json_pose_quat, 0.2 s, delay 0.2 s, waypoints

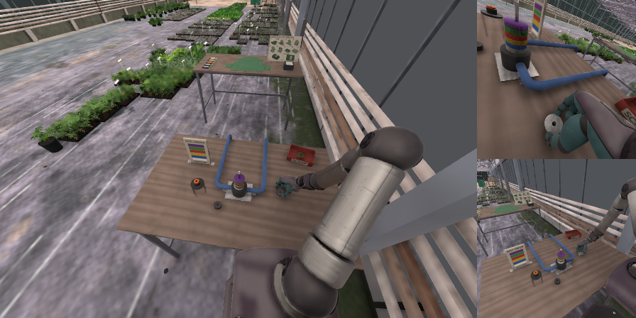R 475 -31 15, -16 22 -96, 81 58 0, 21, tips 15 21 124, 15 70 125, 6 44 65, -10 41 58, -21 40 53. Base. Camera 20 159 777, 66 5 -75, 8 -100 0
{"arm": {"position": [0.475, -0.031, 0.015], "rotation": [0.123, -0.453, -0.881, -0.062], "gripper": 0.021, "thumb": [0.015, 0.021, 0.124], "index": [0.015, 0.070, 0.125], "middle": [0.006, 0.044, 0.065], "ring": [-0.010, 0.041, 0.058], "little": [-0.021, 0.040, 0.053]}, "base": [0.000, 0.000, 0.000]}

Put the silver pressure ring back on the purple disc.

{"arm": {"position": [0.474, -0.015, 0.080], "rotation": [0.127, -0.409, -0.902, -0.056], "gripper": 0.007, "thumb": [0.016, 0.026, 0.123], "index": [0.015, 0.065, 0.124], "middle": [0.006, 0.045, 0.064], "little": [-0.021, 0.041, 0.052]}}
